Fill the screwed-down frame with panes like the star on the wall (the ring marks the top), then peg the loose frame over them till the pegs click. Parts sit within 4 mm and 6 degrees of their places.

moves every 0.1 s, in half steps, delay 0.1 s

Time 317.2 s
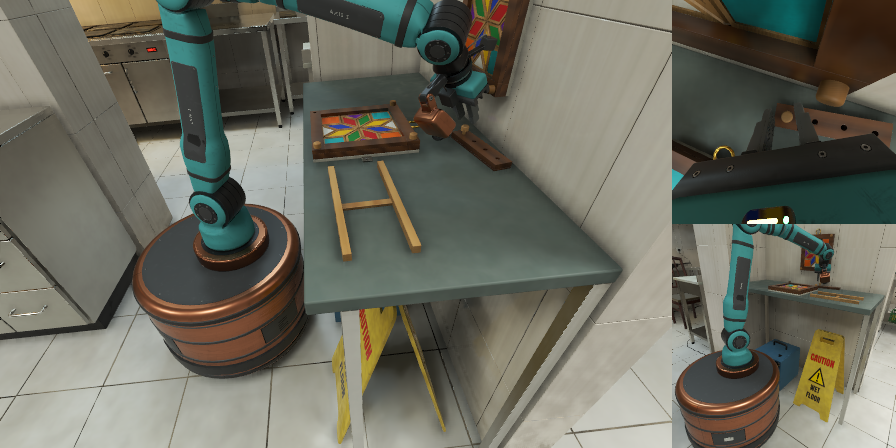C539 R577582441544584532558500419028

R498520501
R498512501
R498506501
hold
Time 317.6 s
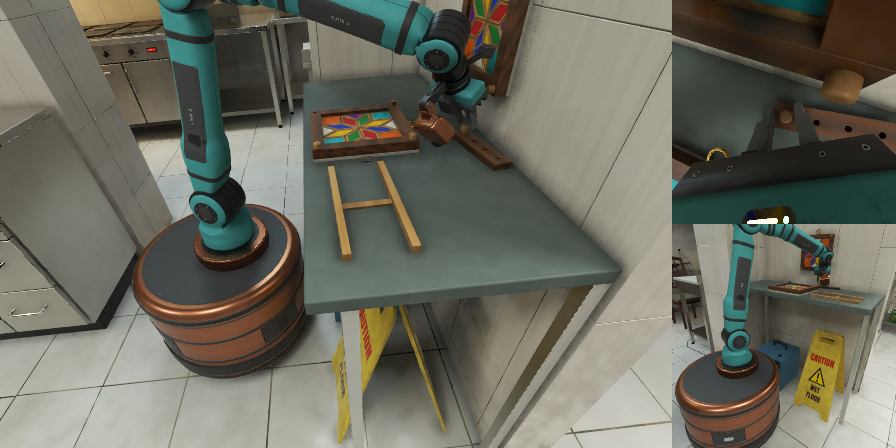C539 R577585441544584532558500419028

hold
R499498503499498498472
hold
hold
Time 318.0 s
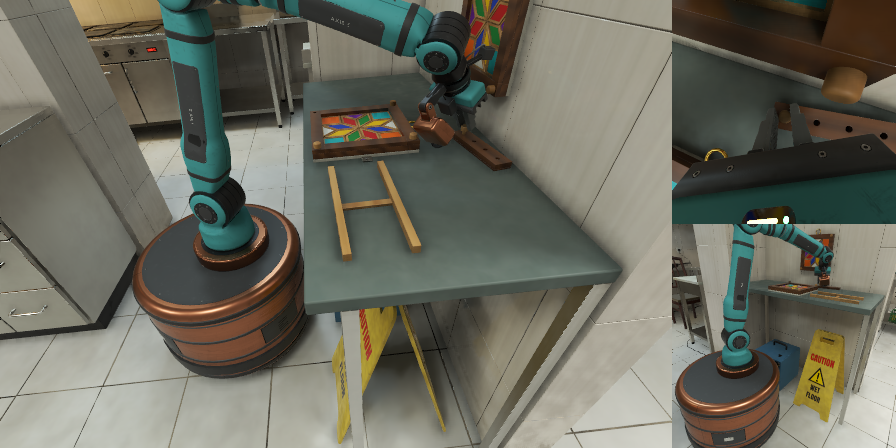C539 R577586441544584532559500419016

R496498501500500500500
R496494501
R496486501
R497470503
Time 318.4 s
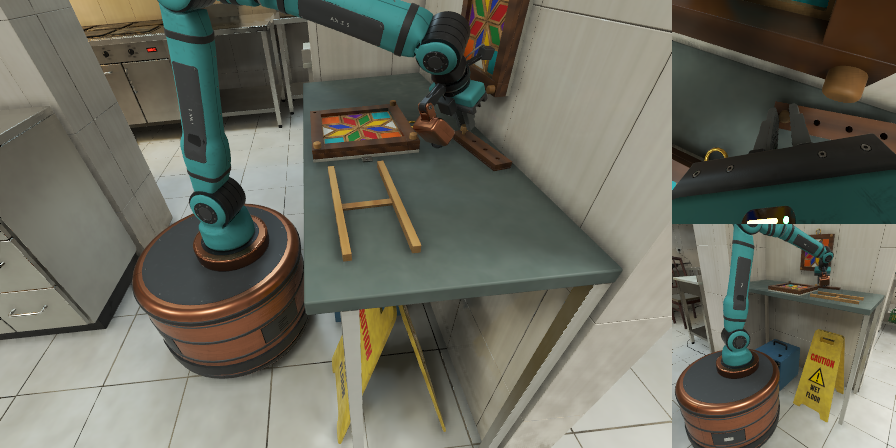C539 R577585441544584532559500419016

R497452503
R481444508
R457450517
R423462530
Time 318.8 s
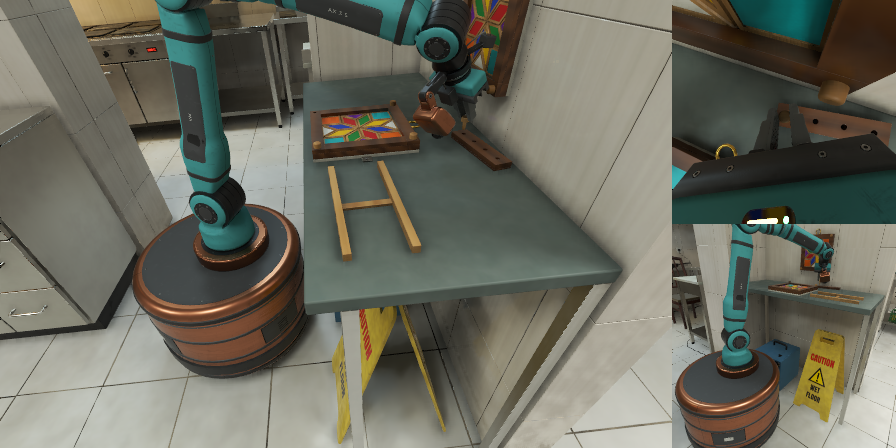C539 R575578442544584532559500419016

R392478544
R371488551
R360496556
R358498557
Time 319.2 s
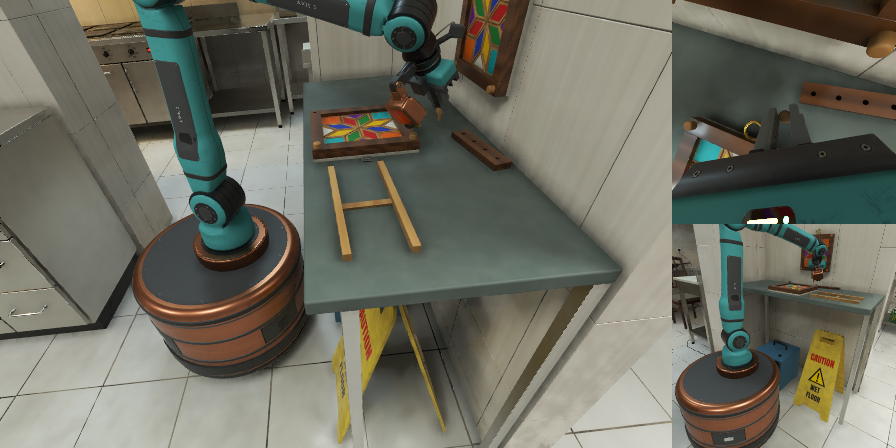C539 R557576449545584532559500419016

R358498557
R357498557
R357498557
R357498557
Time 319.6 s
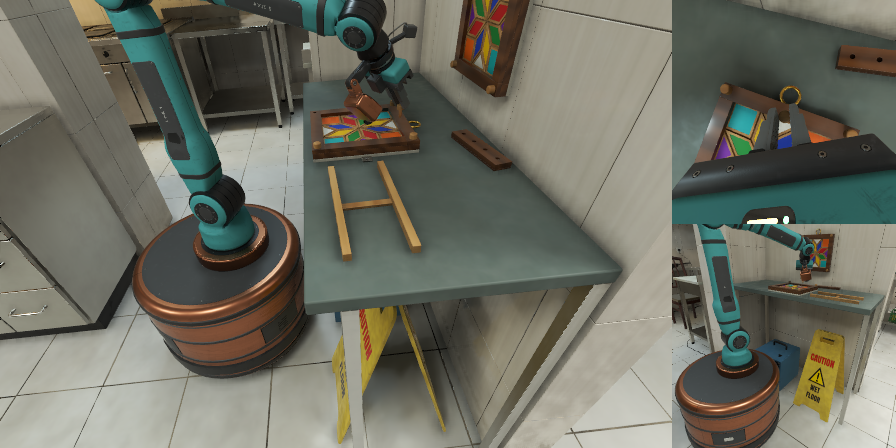C539 R537576457545584532559500419016

R356498555
R356498555
R356498555
R357498557501500502500
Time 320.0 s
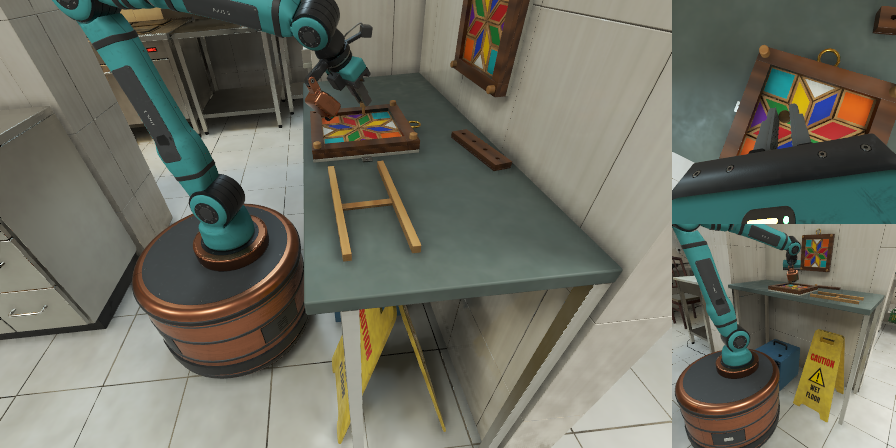C539 R512576467545584532559500419016

R358500555
R362500554
R371502551500500500500
R394504542
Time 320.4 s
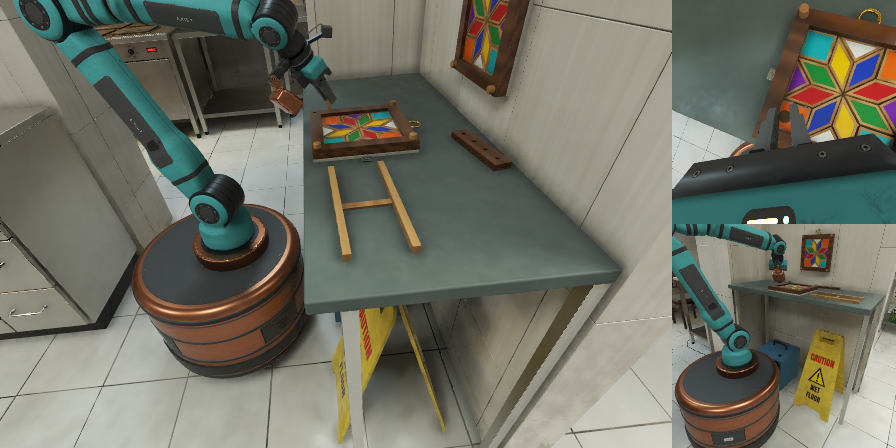C539 R490576476544584532558500419016

R425506529
R457506516
hold
hold
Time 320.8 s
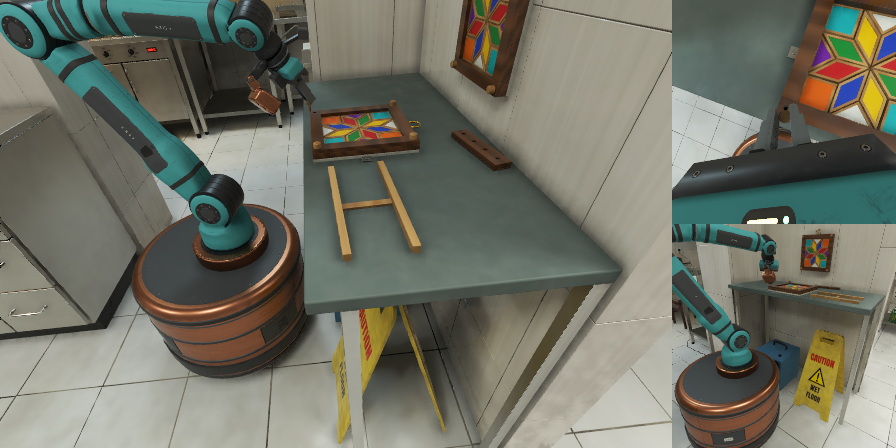C539 R480577480545584532558500419016

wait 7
R501500497
hold
hold
hold
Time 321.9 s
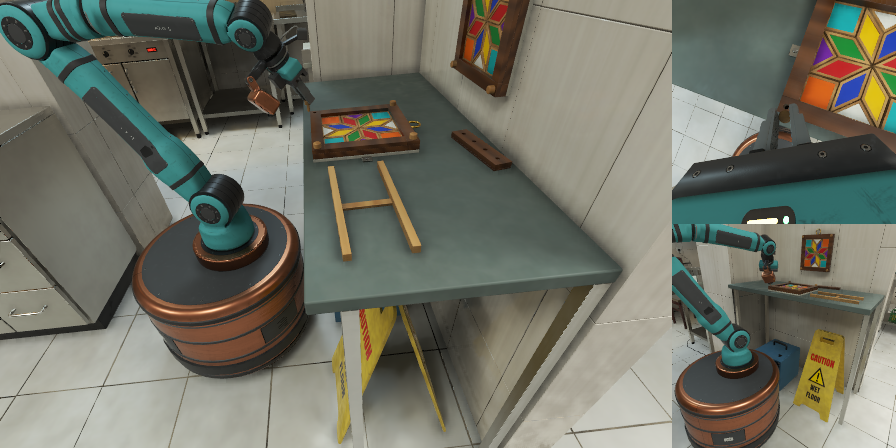C539 R480577480544584532558500419016

R510500505
R520502511
R525504513
R521504512
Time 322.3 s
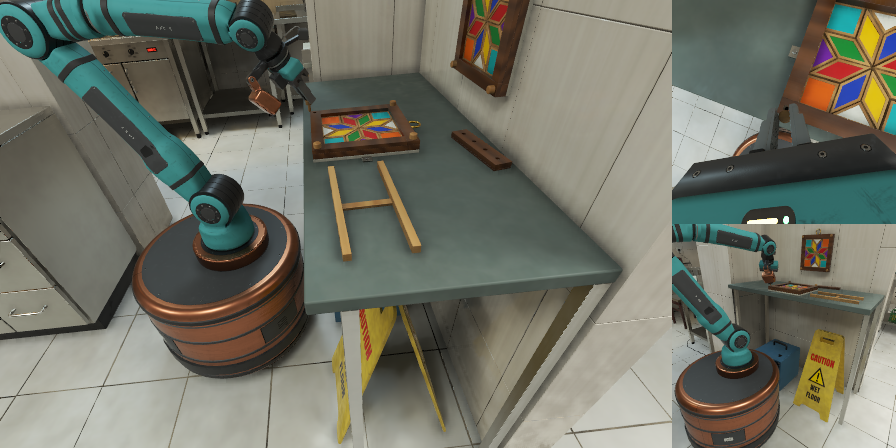C539 R482577481544584532558500419016

R513504508
R506506505
R502510499
R500514500
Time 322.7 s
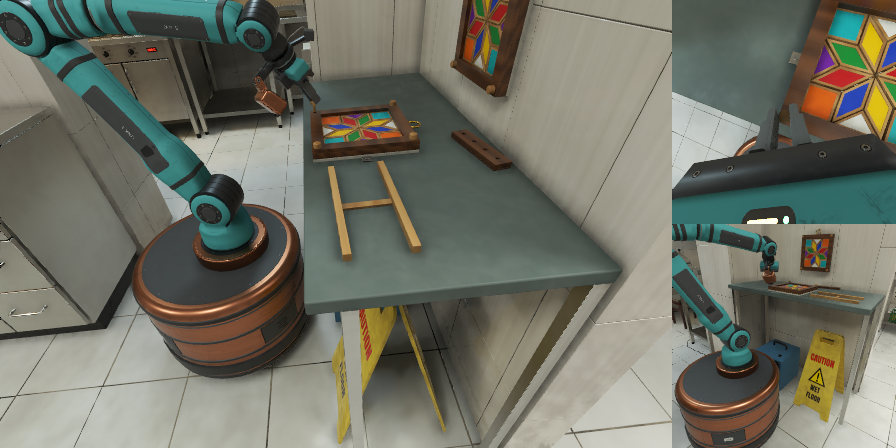C539 R484578482544584532558500419016

R500518500
R500520500
R500522500
R499522498
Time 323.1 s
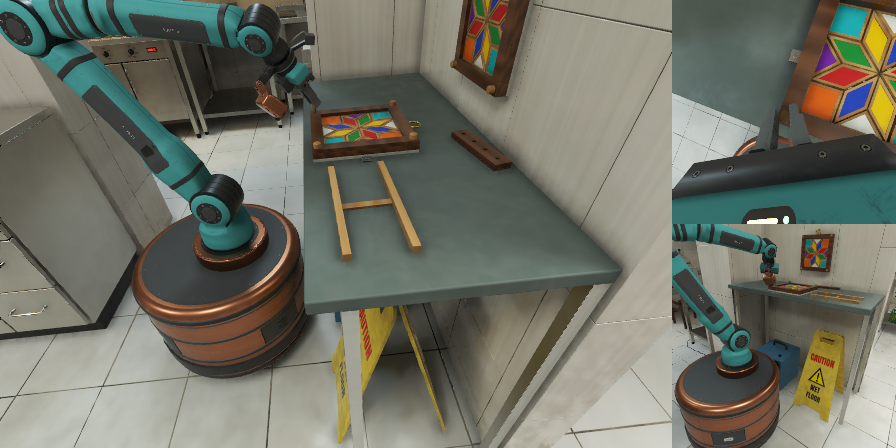C539 R484581482544584532558500419016

R499522498
R499520498
R501518497
R501514497
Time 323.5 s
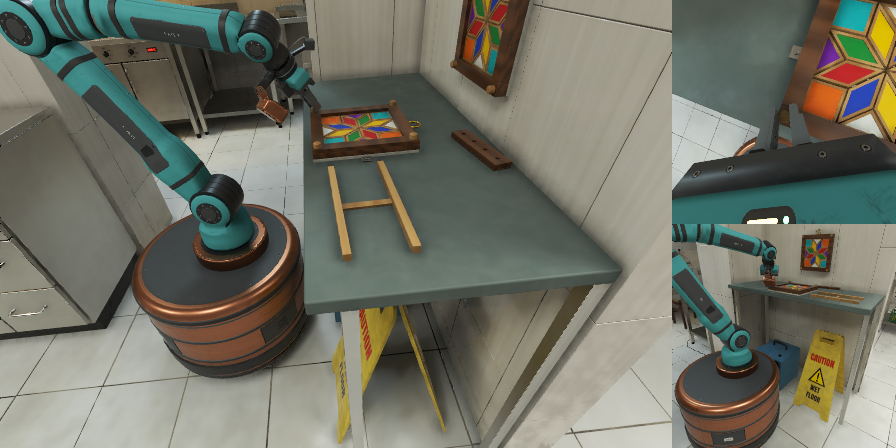C539 R484584482545583532558500419016

R501512497
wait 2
R501506497
R501504497499500503510
R501502497499500503509
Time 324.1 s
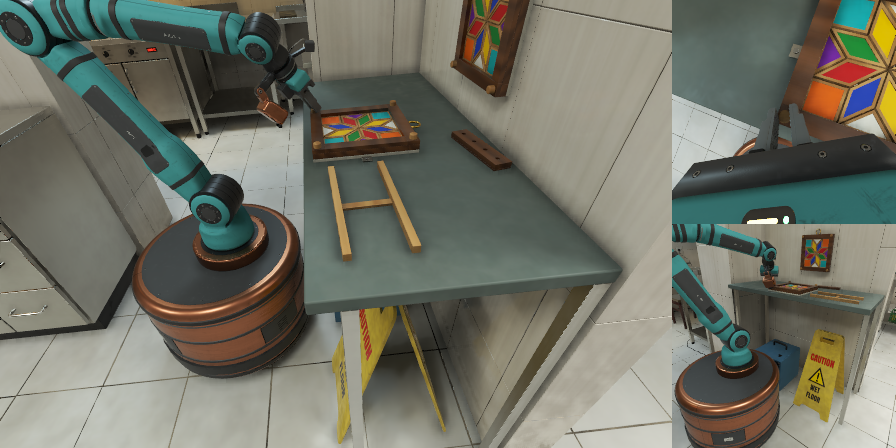C539 R484584482545583533558500419016

hold
hold
hold
R500490500
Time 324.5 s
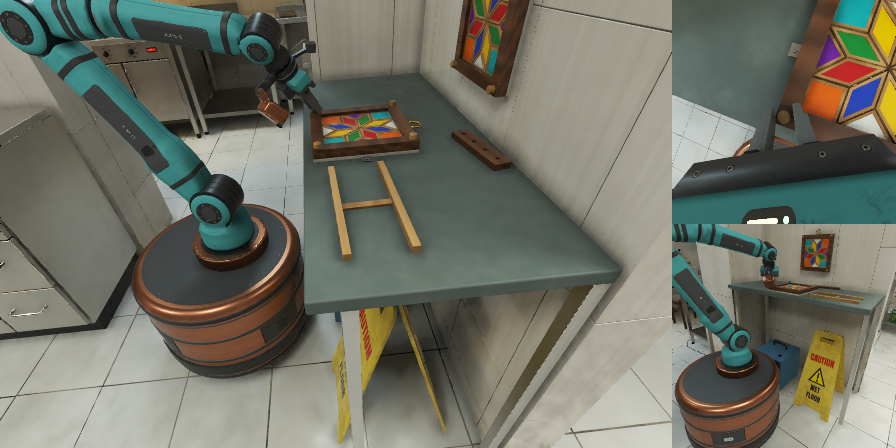C539 R484584482544584532558501419025

R499478498500500500503
R504460486498500501500
R508446472498500501512
R519438448497500503500
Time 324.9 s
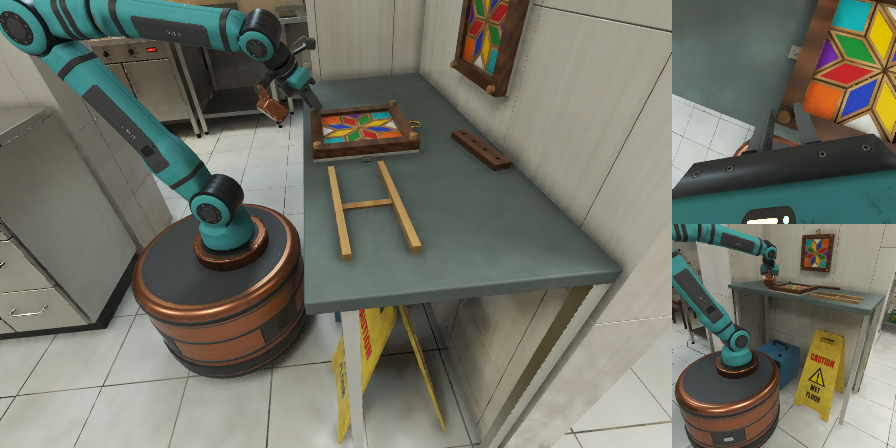C539 R484581481544584532558500419037

R527438427495500506510
R535438410494500508500
R536440401493500511510
R537438396493502511500
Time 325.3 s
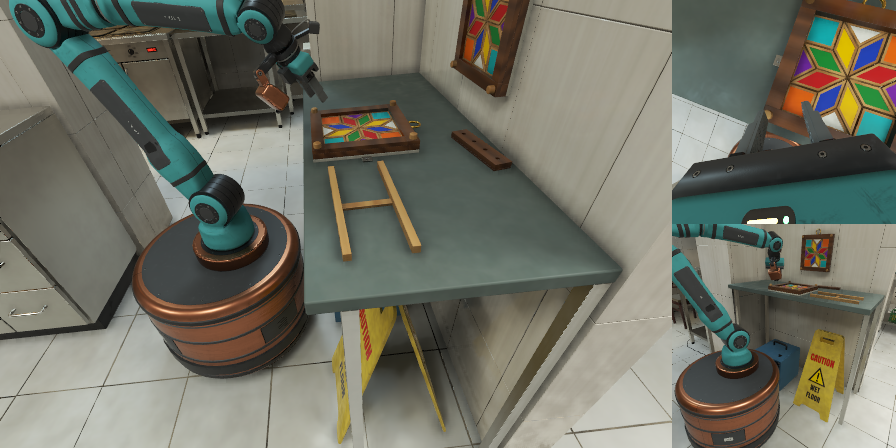C539 R488571470541586530559500419057

R537438396492502509509
R536440399494500508500
R533444404494500508503
R526456423
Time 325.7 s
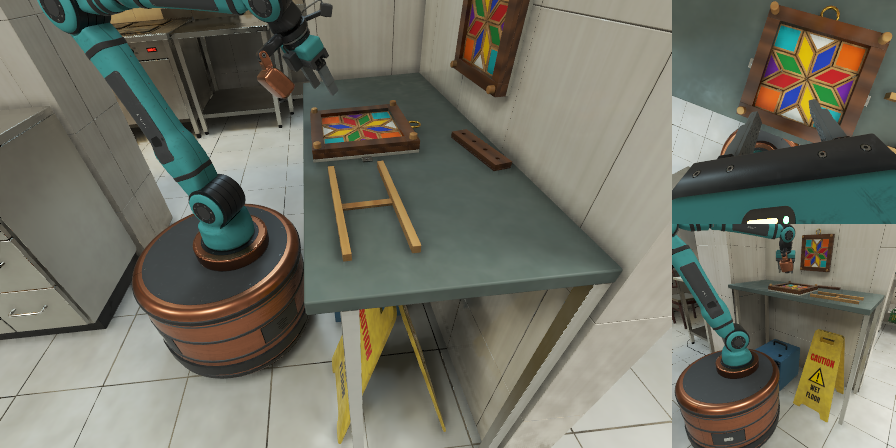C539 R494563456537589527558500419067

R518468444495500506500
R509480470
R504490486
hold
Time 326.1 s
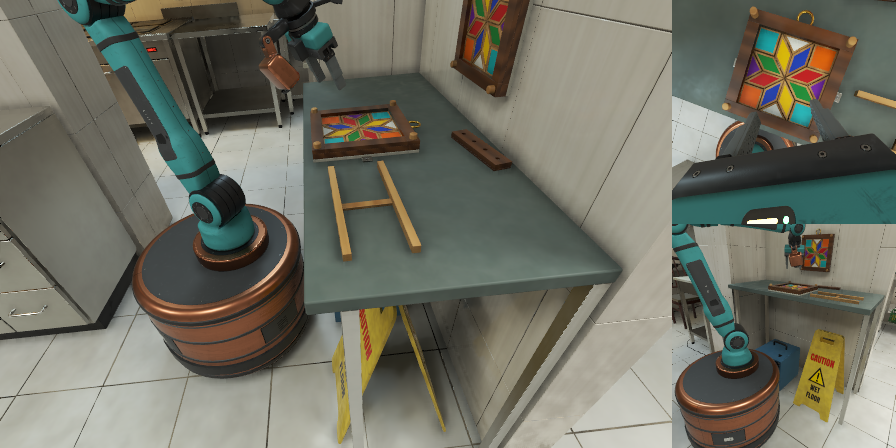C539 R498557445534591525559500419070

hold
hold
hold
hold
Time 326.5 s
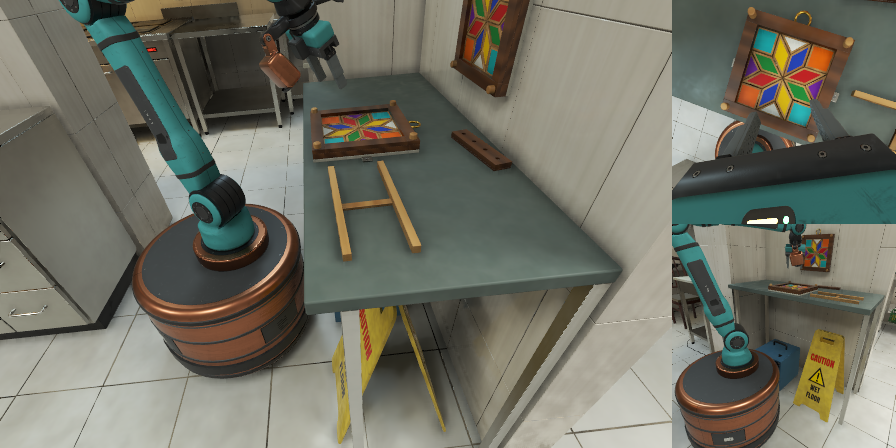C539 R498556445534591525559500419070

hold
hold
hold
hold
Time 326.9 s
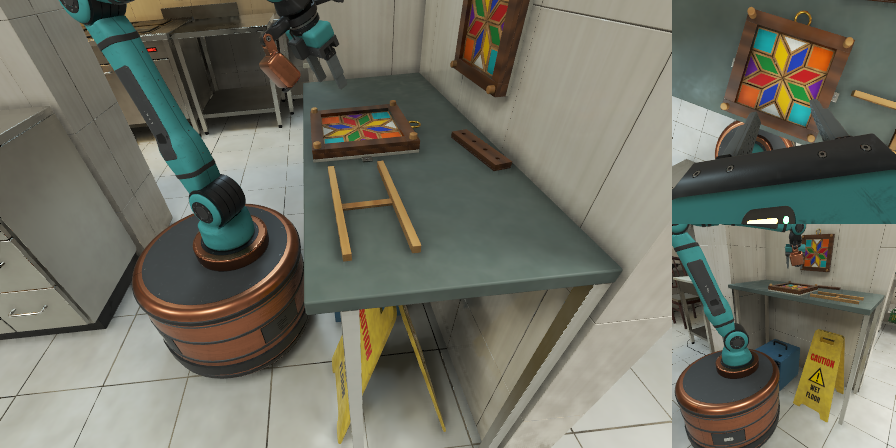C539 R498556445534591525558500419070

done
